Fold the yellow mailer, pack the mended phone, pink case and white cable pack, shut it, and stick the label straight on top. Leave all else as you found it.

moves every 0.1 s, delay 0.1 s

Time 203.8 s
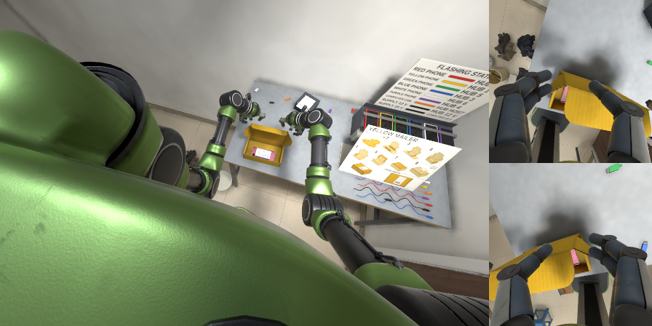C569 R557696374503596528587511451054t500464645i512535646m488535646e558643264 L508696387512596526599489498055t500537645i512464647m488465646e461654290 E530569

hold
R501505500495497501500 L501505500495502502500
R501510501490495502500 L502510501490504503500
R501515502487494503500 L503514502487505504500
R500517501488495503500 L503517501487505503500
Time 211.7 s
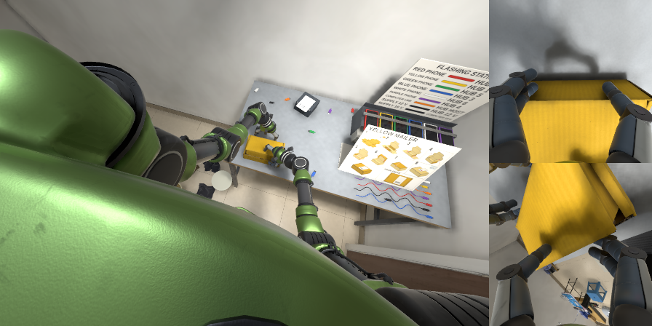C569 R531726348467589531549545425057t500462646i512537647m488535647e553654237 L530737385501600503593500463099t500559645i512443647m488442647e479640321 E530569

R494497495484503486500i500495499
R494498494484503486500t500503500i500497499
R496501494484503486500i500501500
R497504494484503487500i500503500
R498507495484502487500t500503500
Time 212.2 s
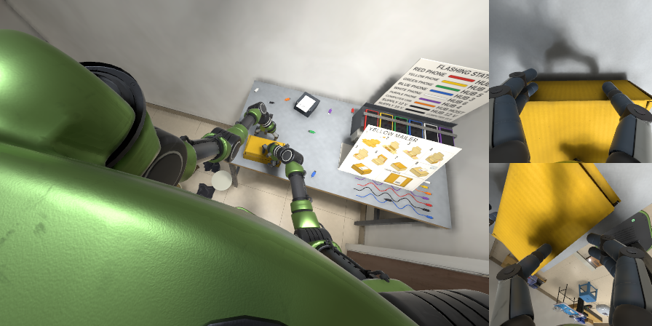C569 R530726346486598510551516416055t500462646i512534647m488535647e551653241 L530737384501600503593500463099t500559645i512443647m488442647e479640321 E530569

R498512495487501490500
R499514497491499492500
R499512497
hold
hold
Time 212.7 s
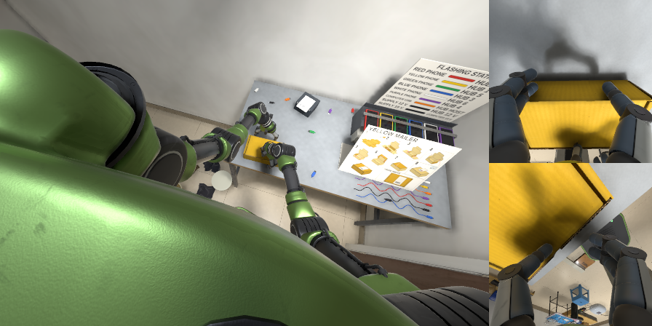C569 R530730344496600498552500415054t500464646i512535647m488535647e549651247 L530737384501600503593500463099t500559645i512443647m488442647e479640320 E530569

hold
R500484498 L502481503
R502468497501499499500t500505500i500496500m500496500 L503463507
R513460488505495497500t500512500i500488500m500488500 L503447508
R526465475509490494500i500488500 L503444502500501500500t500496500i500504500m500504500
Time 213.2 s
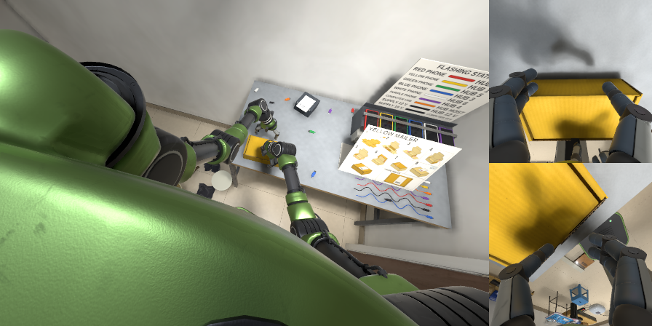C569 R530724344497600499553500415050t500467646i512534647m488534647e549651246 L531729386501600503593500463099t500559645i512443647m488442647e478641319 E530569

R536471465511486493500t500508498i500494499m500494499 L512448486499504499500t500488500i500512500m500512500
R540473462513484492500t500502500i500498500m500498500 L522456470498508499500t500488500m500512500
R541473462513484492500t500506498i500495499m500495499 L530461459497511498500t500488500i500512500m500512500
R541474463514484491500t500515495i500488497m500488497 L533463456497513498500t500488500i500512500m500512500
R541474463514484491500t500502500i500498500m500498500 L533464456496513498500t500488500i500512500m500512500
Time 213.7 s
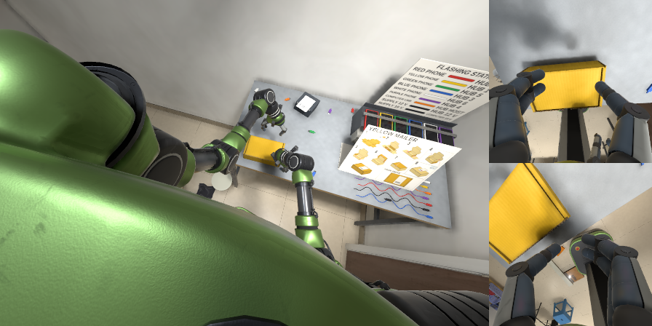C569 R547711330507598518571508430023t500481644i512521646m488521646e552655220 L540708376504600501588497453069t500544645i512457647m488457647e478646310 E530569

R540474463513484491500t500495502i500502501m500502501 L533464456496513497500t500488500i500512500m500512500
R540474463513484491500 L533465456496512497500t500488500i500512500m500512500
R539474463513484491500 L533464456496512497500t500488500i500512500m500512500
R539474463513484491500 L533464456496512497500t500496499i500503499m500503499
R540474463513485491500 L532464456497512497500t500487496i500511497m500510497
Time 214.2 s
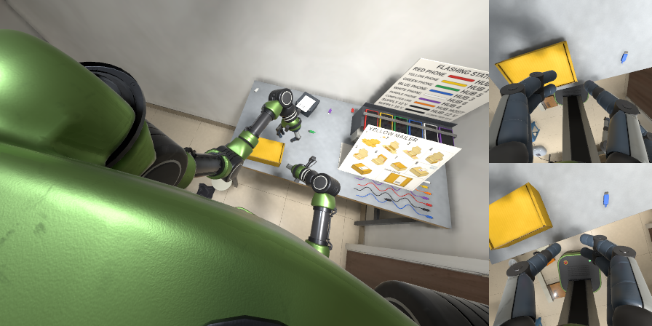C569 R563701316512592538585510449029t500477645i512523646m488522646e548654204 L553694359507600496579492439038t500527646i512473647m488472647e480647306 E530569

R540475464514485491500 L532464456497512497500t500499500i500501500m500501500
R540475464514485491500 L530466459497512498500t500489497i500509498m500509498
R540475464513484491500 L521475471497508498500t500502502i500500502m500500502
R540474464513484491500 L511487485498504499500t500494499i500505499m500504499
R540475464513484491500 Lt500505502i500498501m500498501
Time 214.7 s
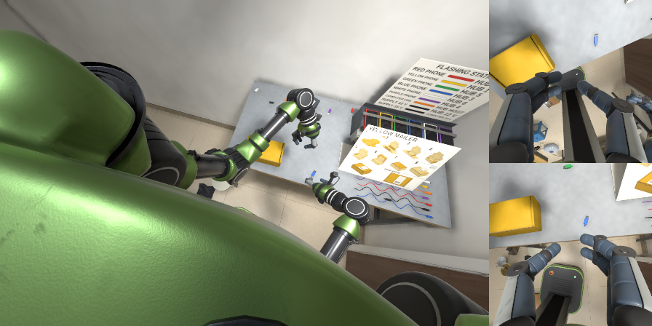C569 R582689300512579560596505474029t500476645i512523646m488522647e532651200 L565680343509599491568487428025t500520644i512479646m488478646e487645304 E530569

R538476466512486492500 Lm500499501
R527483476508490494500 Li500497501
R514491487504495497500
hold
hold
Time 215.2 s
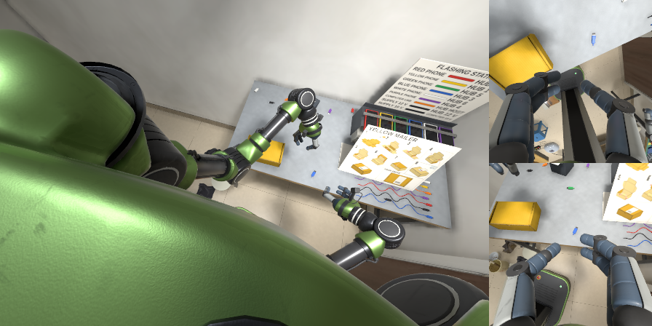C569 R592682290508571570599500488029t500476645i512523646m488522647e530652207 L566680343509599490568486428029t500524645i512477646m488477647e487645303 E530569

hold
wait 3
R499500500 L498500500
L498500500
hold
hold
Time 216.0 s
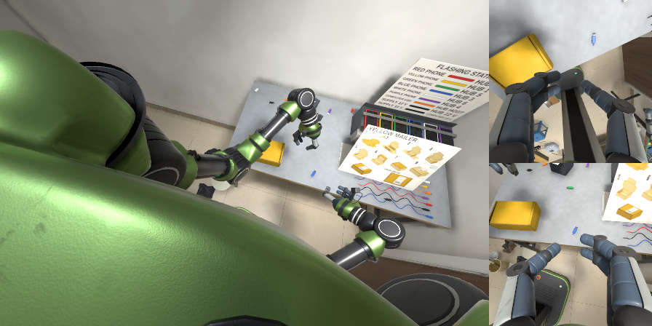C569 R592682291509571570599500488029t500476645i512523646m488522647e530652207 L565680343509599490568486428030t500524645i512477646m488477647e487645303 E530569

B500500501
R499499500 B501500508
B504499520
B507497535
B510497548
B512497559
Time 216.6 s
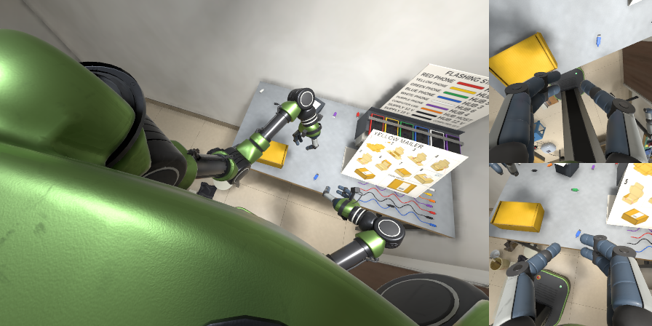C569 R593682291509571570599500488029t500476645i512523646m488522647e532652209 L566680344509599490568486428030t500524645i512477646m488477647e486645305 E530569

B514496567
B515495572
B516496575
B515496574
B514496570
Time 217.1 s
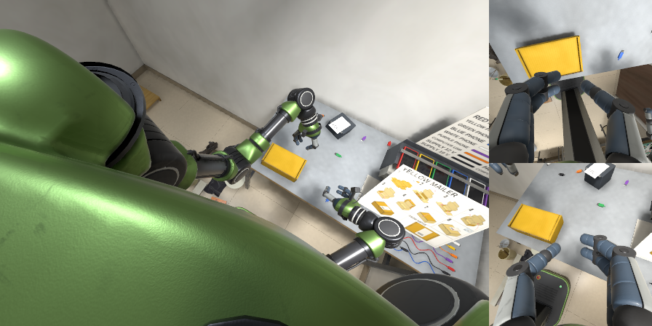C569 R592682291508571570599500488029t500476645i512523646m488522647e531652209 L565681343509599490568486428030t500524645i512477646m488477647e485645304 E530569

B512497562
B511497553
B508497541
B505498527
B502500512
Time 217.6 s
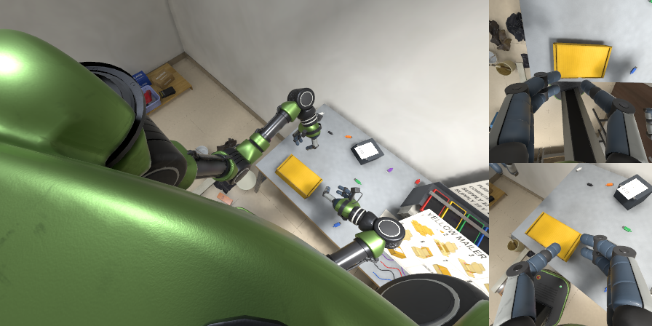C569 R592682290509571570599500488029t500476645i512523646m488522647e530652207 L565681343509599490568486428030t500524645i512477646m488477647e486645303 E530569

hold
hold
hold
hold
hold
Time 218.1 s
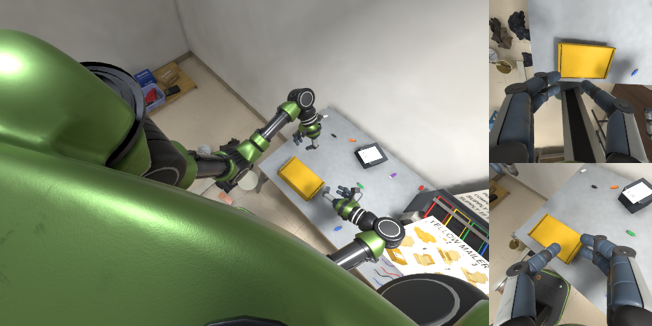C569 R592682291509571570599500488029t500476645i512523646m488522647e530652207 L565680343509599490568486428030t500524645i512477646m488477647e487645304 E530569

R499501500 L499501500
R499506499e500507500 L499506499e500507500
R499514498e500515500 L499514498e500515500
R499523499e501523500 L499523498e500523500
R499530499e500526500 L499530499e500526500
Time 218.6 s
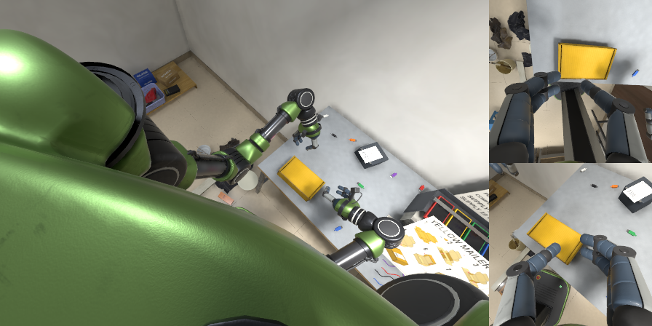C569 R592682291509571570599500488029t500476645i512523646m488522647e530652207 L565681343509599490568486428030t500524645i512477646m488477647e487645303 E530569

R499531500e500527500 L499531500e500527500
R499530499e500527500 L499530500e500527500
R499526499e501527500 L499526500e500526501
R499525499e501527500 L499525499e500526500
R499524499e501527500 L499524499e500526501
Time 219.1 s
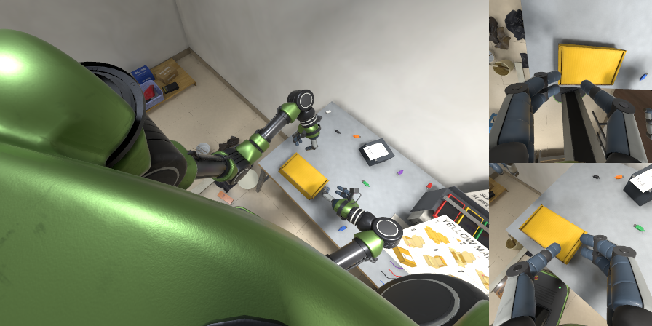C569 R592684291509571570599500488029t500476645i512523646m488522647e530652207 L565682343509599490568486428030t500524645i512477646m488477647e486646303 E530569

R499525499e501527500 L499524499e501526501
R499522500e501527500 L499521499e501526501
R499515500e502522501 L499515499e501520501
hold
hold
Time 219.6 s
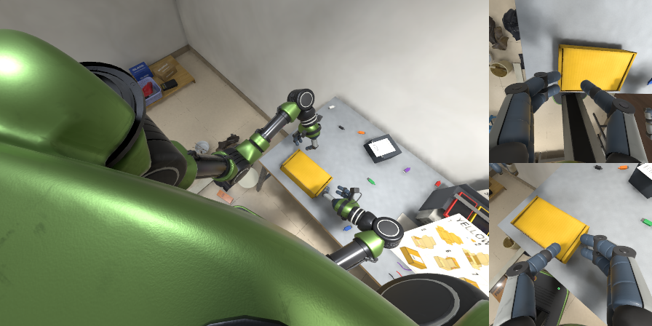C569 R592683291509571570599500488029t500476645i512523646m488522647e530652207 L565681343509599490568486428030t500524645i512477646m488477647e486645303 E530569

hold
hold
R514500512496500494500t500502500i500499500m500499500 L504500497500501500500
R529501525492500487500t500506498i500496499m500495499 L508500495
R540501536490500482500t500502500i500498500m500498500 L509500495
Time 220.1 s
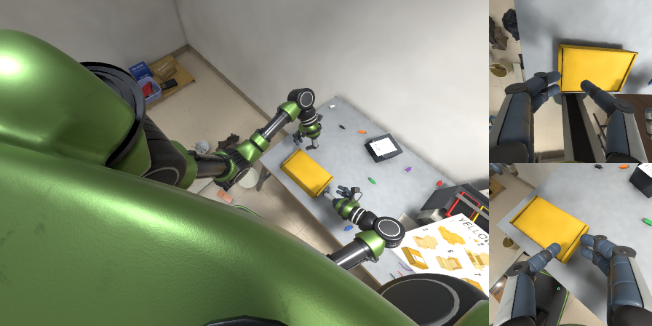C569 R593682292509571569599499488029t500477646i512523646m488522647e531652208 L566681343509599490568486428030t500524645i512477646m488477647e487645304 E530569

R543501539489500481500t500506498i500495499m500495499 L505500497500501500500
R543500539489500481500t500498501i500500501m500501501
R542500539489501481500
R541500538489501481500
R541501538489501481500i500501500
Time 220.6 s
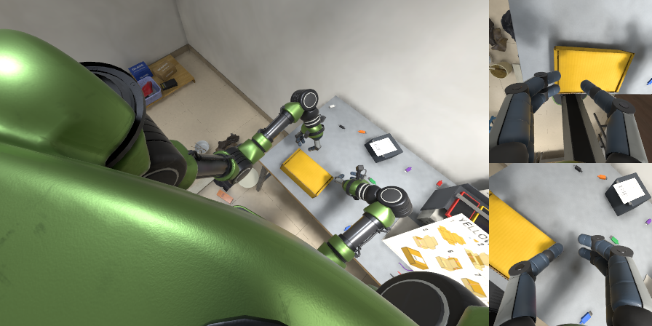C569 R612683307529576557595471490023t500480645i512520647m488520647e549655217 L568681342509599490567486427030t500524645i512477646m488477647e488645303 E530569

R542501538489500481500m500501500
R542503538489500480500
R539504536488500480500
R536505533488500481500
R534506531488500481500
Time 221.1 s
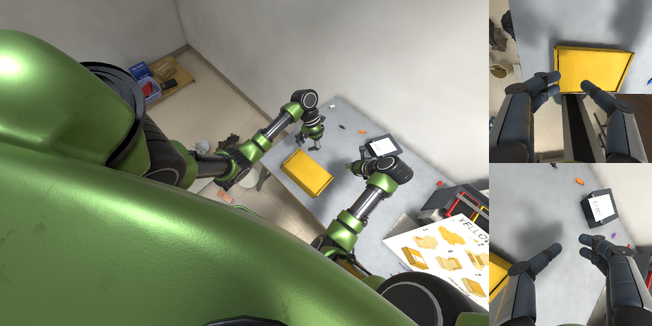C569 R632685325553573543581442498025t500478645i512521647m488521647e565653236 L568681341509599490567486427030t500524645i512477646m488477647e488645303 E530569

R534507530489500481500
R534508529489500481500
R534509529489500481500
R534509529489500481500
R532509528489500481500
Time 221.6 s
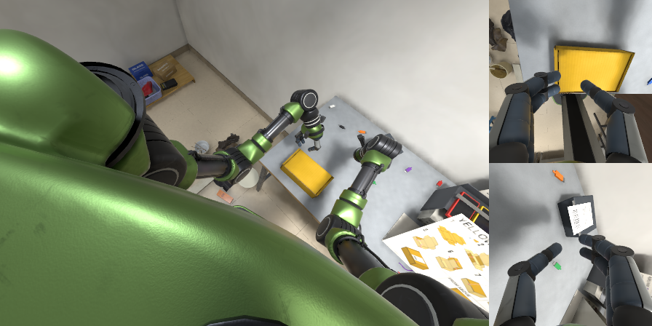C569 R648688338572562531562422510025t500478645i512521647m488521647e572647251 L568681341509599490567486427030t500524645i512477646m488477647e488645303 E530569

R522506519492500487500
R510503509496500493500
R502500501
L499499498
hold
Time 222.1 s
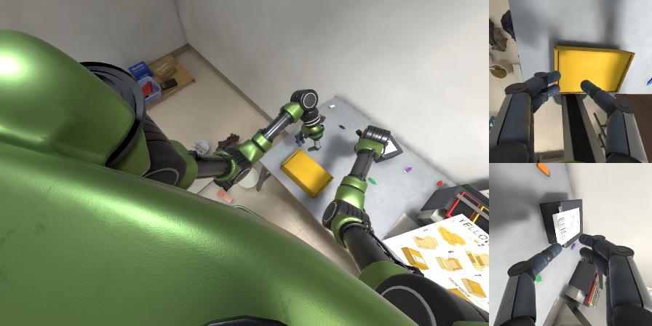C569 R655690344581553526550415517025t500478645i512521647m488521647e574644258 L568681341509599490567486427030t500524645i512477646m488477647e488645303 E530569

hold
hold
R500510500502500494500
R501520500504500487500
R501529499506500483500
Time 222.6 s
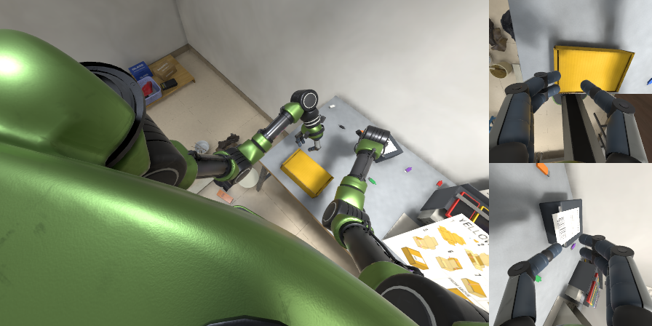C569 R656690344581552527549414516025t500478645i512521647m488521647e574644258 L568681341509599490567486427030t500524645i512477646m488477647e488645303 E530569

R502529500507500481500
R506529501507500481500
R510528503506500481500
R516521506505499486500
R520514507503499491500
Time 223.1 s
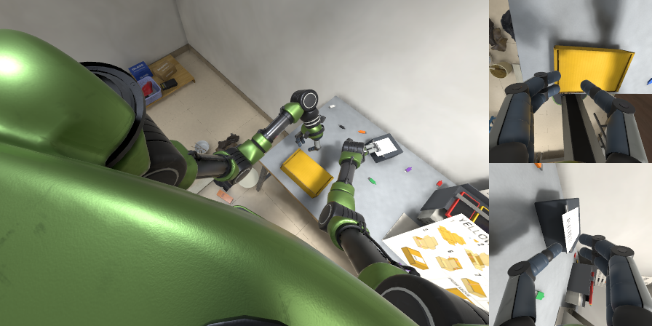C569 R659702345592526529525403508025t500478645i512521647m488521647e572645257 L568681341509599490567486427030t500524645i512477646m488477647e488645303 E530569

R523506507502499495500
R520502506
R513499503
R506498501
hold
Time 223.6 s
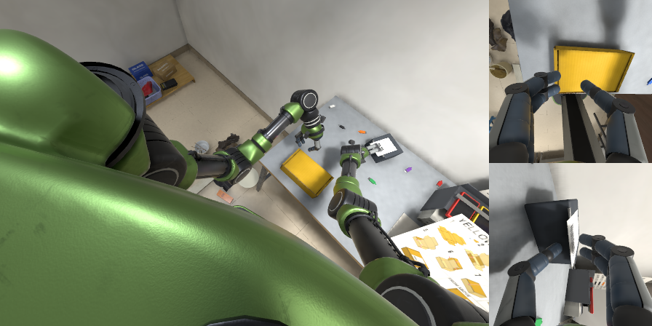C569 R667706348594517531516401505025t500478645i512521647m488521647e578638266 L568681341509599490567486427030t500524645i512477646m488477647e487645303 E530569

hold
hold
Rt500504500i500496500m500495500
Rt500505500i500495500m500494500
Rt500505500i500495500
Rt500505500i500495500m500494500
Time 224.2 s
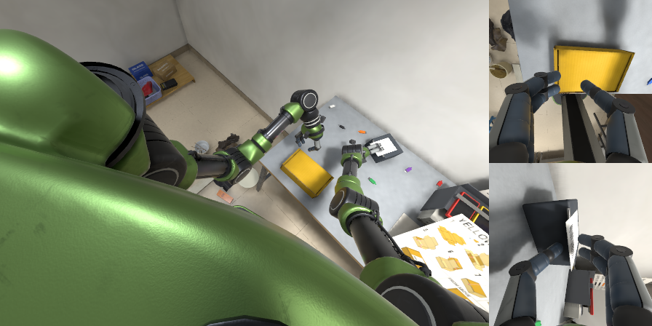C569 R668706348594517531516401505020t500481646i512518647m488518647e579638266 L568681341509599490567486427030t500524645i512477646m488477647e488645303 E530569

Rt500505500i500495500m500494500
Rt500505500i500495500m500494500
Rt500505500i500495500m500494500
Rt500505500i500495500m500494500
Rt500505500i500495500m500494500
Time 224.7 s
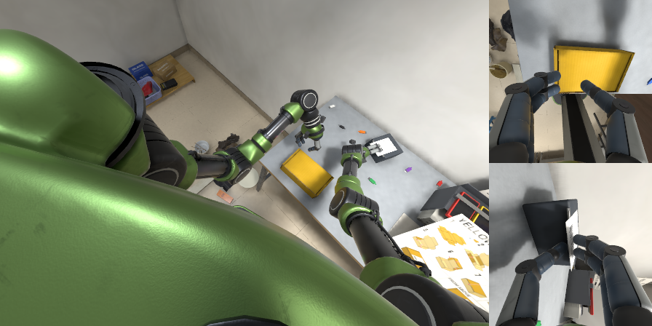C569 R668706348594517531516401505004t500489646i512511647m488509647e579638266 L568681341509599490567486427030t500524645i512477646m488477647e488645303 E530569

Rt500505500i500495500m500499499
R499499499t500502499i500498499m500496498
Rt500512493i500490495m500487494
Rt500521486i500482490m500479489
Rt500526483i500478488m500476487
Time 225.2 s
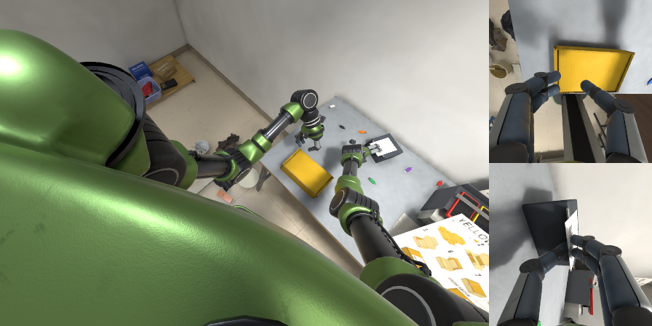C569 R668706348594517531516401505000t500494644i512507646m488507647e579638266 L568681341509599490567486427030t500524645i512477646m488477647e488645303 E530569

Rt500524484m500476487
hold
hold
R497498498t500523485
R496495498
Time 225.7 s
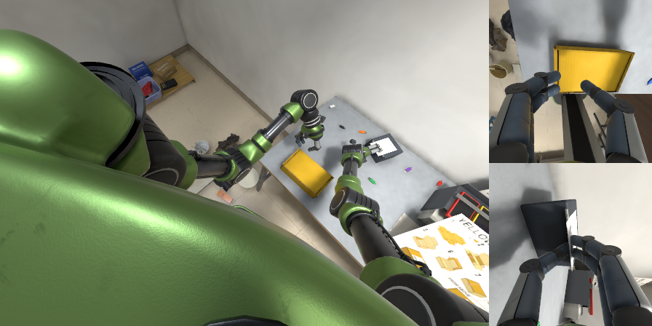C569 R668705348594517531516401505000t500495643i512507646m488506646e579638266 L568681341509599490567486427030t500524645i512477646m488477647e488645303 E530569

R494492498
R492489497
R487484495
R484477494
R482470493
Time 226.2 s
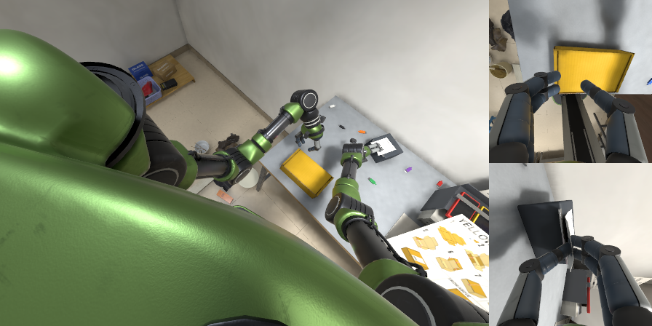C569 R665701347594517531516402505000t500495643i512506646m488506646e575642260 L568681341509599490567486427030t500524645i512477646m488477647e487645303 E530569

R482463494t500520488i500482490m500479488
R478458494500497500500t500516492i500485492m500482491
R472458493500493500500t500519490i500483491m500480489
R459468489500487500500t500521488i500481490m500478488
R447480485500482499500t500523486i500480489m500477487
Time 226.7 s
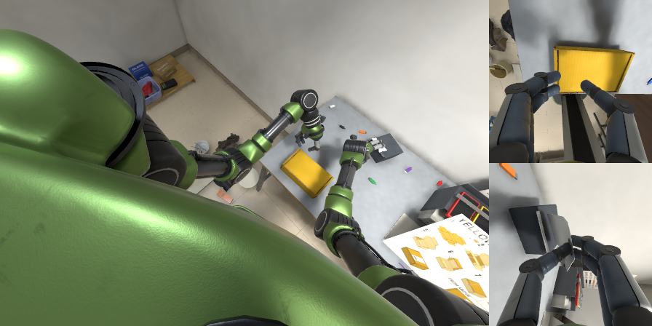C569 R656686345592518535517402506000t500495643i512506646m488506646e568648251 L568681341509599490567486427030t500524645i512477646m488477647e487645303 E530569

R439491483501479499500
R437495483501478499500
R438497481501479499500
R439498478500481499500
R440500473500487500500
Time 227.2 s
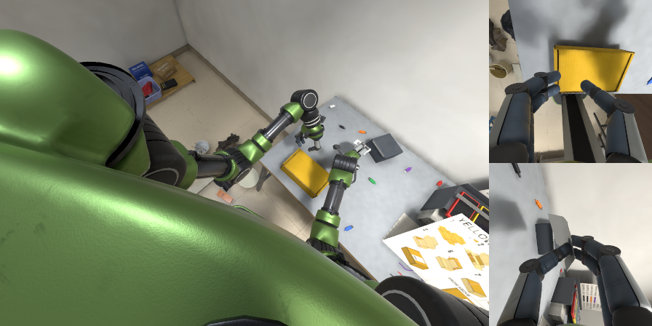C569 R631682339577518561514402511000t500495643i512506646m488506646e556655230 L568681341509599490567486427030t500524645i512477646m488477647e488645303 E530569

R441501469500493500500
R442503466
R443503464
R444504463
R445504462t500522487m500476486
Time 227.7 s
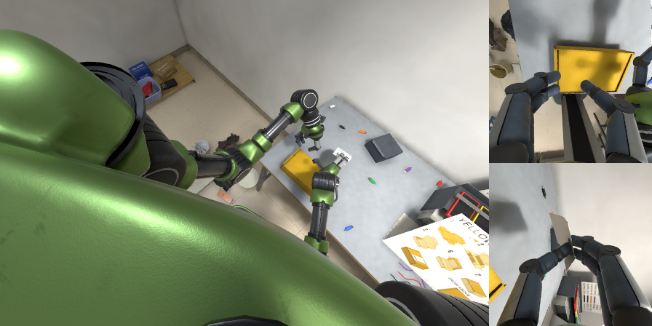C569 R605683326572518567513402512000t500495643i512506646m488506646e549655208 L568681341509599490567486427030t500524645i512477646m488477647e488645303 E530569

R446504462
R446505464
R449507474
R453511487
R461515503
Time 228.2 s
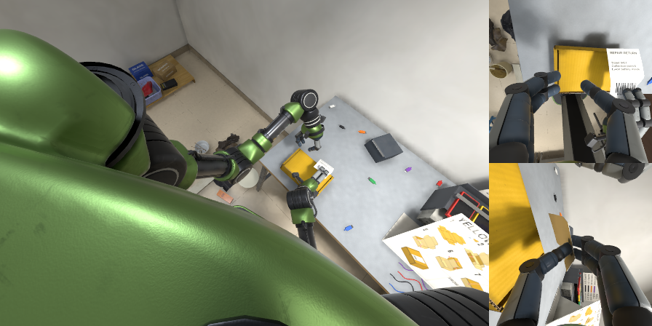C569 R582686312572518567513402512000t500495643i512506646m488506646e554651191 L568681342509599490567486427030t500524645i512477646m488477647e488645304 E530569

R470516514500500499500
R481511514t500517491i500483491m500480489
Rt500514494i500486493m500482491
R496501502
Rt500514493
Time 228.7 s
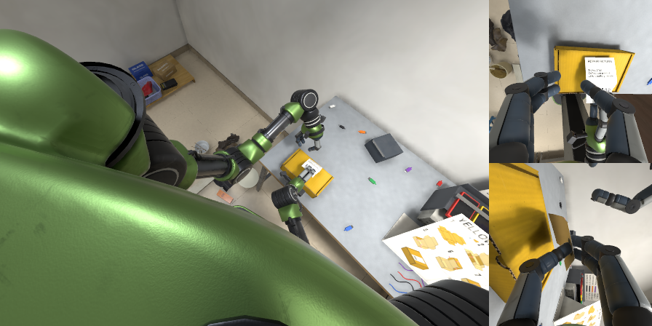C569 R573691315572517567512401512000t500495643i512506646m488506646e558652197 L568681341509599490567486427030t500524645i512477646m488477647e488645303 E530569

hold
hold
hold
R500505501500502500500
R501510501500504501500 L501501498
R500514499496504504500 L511508488502499502500
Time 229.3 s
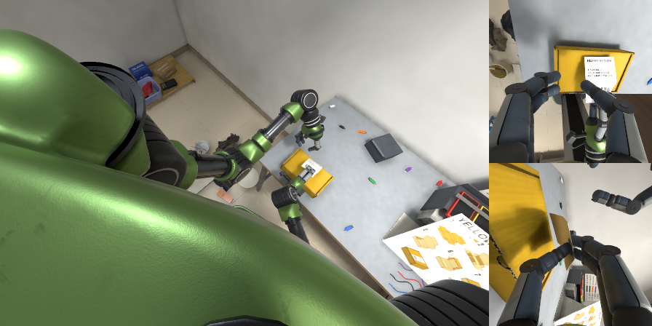C569 R573691315572517567513402512000t500495644i512506646m488506647e558653198 L568681342509599490567486427030t500524645i512477646m488477647e488645303 E530569

R498515498492502509500 L522517478504499504500
R497514496489501513500 L530524470506499505500
R497513496487500516500 L532527467507499506500
R496511496485500517500 L530532468507499505500
R497509498484500518500 L525534471507499505500
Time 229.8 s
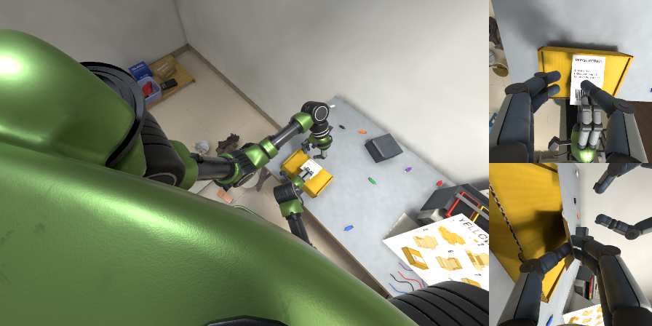C569 R572699315570537561528407524000t500495644i512506646m488506647e555653201 L578689332502600496568496427030t500524645i512477646m488477647e494644299 E530569

R497507499484500518500 L515525480
R498505500486500517500 L507513490
R498503500490500512500
Rt500514493m500481490 L499502499
Ri500485492 L498509499
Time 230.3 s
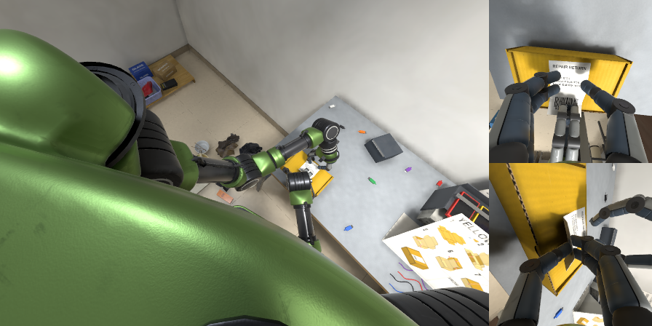C569 R571702314558563551548422541000t500495644i512506646m488506647e552654207 L583698326499600501569502427030t500524645i512477646m488477647e496643296 E530569

L497517498
Rt500515492i500484491m500480489 L497519498
Rt500514493i500485492m500481489 L498516499
L499512500
L499511499
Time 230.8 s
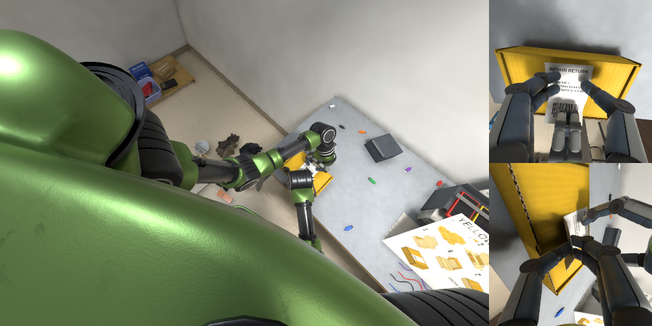C569 R571702314558564551548423542000t500495644i512506646m488506647e552654207 L583703326499600501569502427030t500524645i512477646m488477647e496644296 E530569

Rt500516491i500483491m500479488
Rt500519489i500481489m500477486
Rt500521487i500479488m500475485
L498506500t500502501
Rt500521488
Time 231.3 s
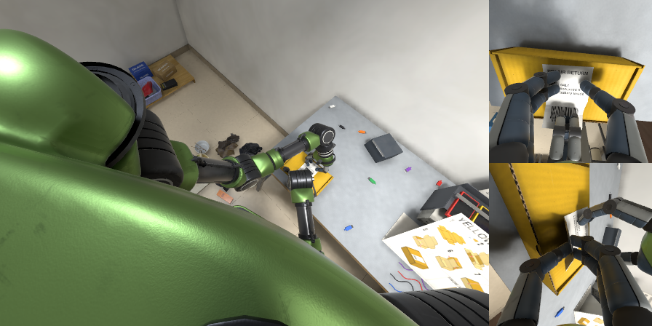C569 R572702314558564551548423542000t500495643i512506646m488506646e553655207 L584705326500600501569501427029t500523645i512477646m488477647e496644297 E530569

hold
Lt500502502
hold
R499498500t500511495i500489495m500487494 Lt500503502m500501500
R500498500t500499500i500499500m500499500
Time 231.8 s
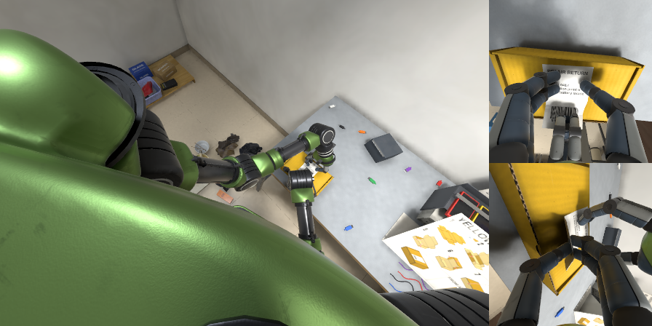C569 R572702315558564551548423542000t500495643i512506646m488506646e553655208 L584705326500600501568501427029t500523645i512477646m488477647e496644297 E530569

R501497501t500498500i500501500m500501500
R502496502t500497500i500503500m500503500 Lt500504502
R502496502t500497500i500504500m500504500
R502496502t500491500i500509500m500510499
Rt500482501i500514501m500515500 Lt500505501
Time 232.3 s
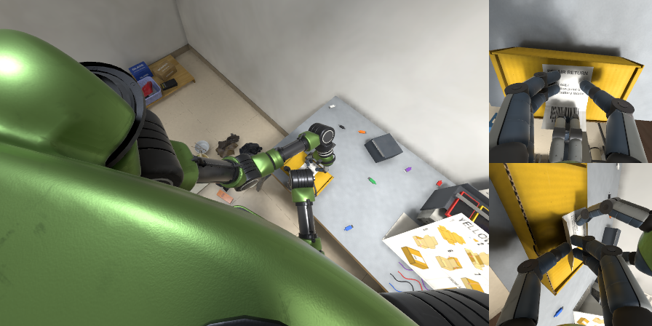C569 R572701315558564551548423542000t500492644i512508646m488508647e553655208 L584705326500600501569500427029t500523645i512477646m488477647e496644297 E530569

R501498501t500480501
R498499498t500482501i500509500
R493498494t500488500i500504500 Lt500505502
R488499490t500494500 Lt500505502
R485499486 Lm500499500
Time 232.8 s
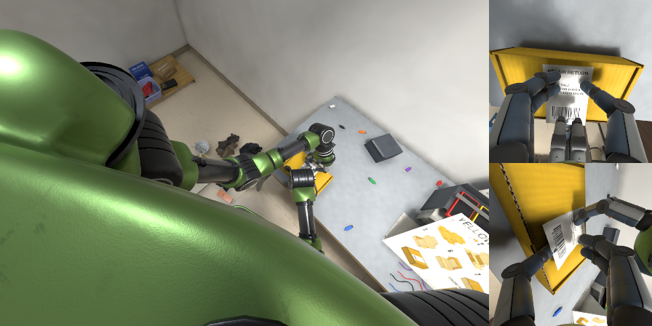C569 R572700315558564551548423542035t500470645i512522646m488523647e552655208 L584705326500600501569501427028t500523645i512477646m488478647e496644297 E530569

R482498484t500498501 Lt500505502
R482498484t500499501 Lt500505502
R485499485t500502501
R487499487t500505500
R490499489t500507500
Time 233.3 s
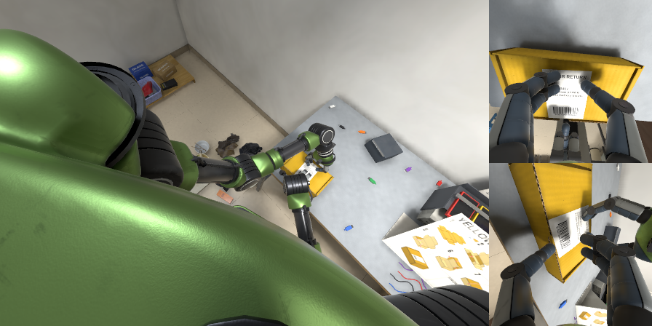C569 R566700309558564551548423542037t500468646i512522647m488523647e555654203 L584705326501600501569500427030t500524646i512477646m488477647e496644297 E530569

R493499493
R497499497 Lt500505501
hold
hold
hold
R507493483499504502500
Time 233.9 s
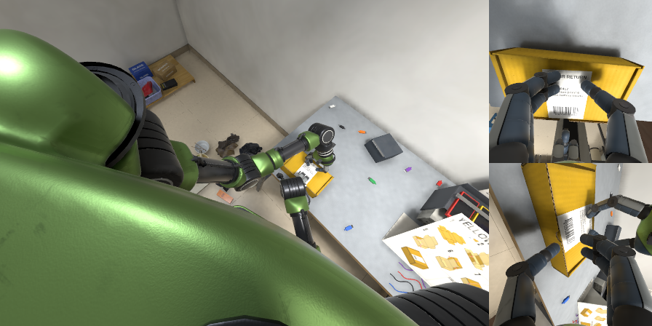C569 R563700306558564551548423542030t500475646i512522647m488523647e556653201 L584705326500600501569500427030t500525645i512477646m488477647e496644297 E530569

R516486467498508504500t500497500i500504500m500504500 L498505498
R529481459497511505500t500488500i500513500m500512500 L496496497
R538481463497512505500t500486500i500515500m500514500 L493488493t500504502
R545482469497512504500 L486486487
R549483474497512504500 L479489481t500498500
